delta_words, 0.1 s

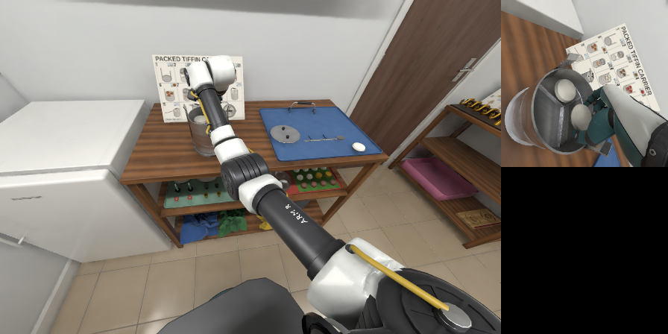R -118 363 621, 19 97 17, -68 0 73, 34, tips 15 12 125, 15 79 125, 6 44 67, -10 41 59, -21 41 53. Base. Head -25 40. Camera 507, 4 73 68, 100 -6 0

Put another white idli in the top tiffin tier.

R down 13 close 14t499505499i500495499m500500500r500500500l501500501 B500500500
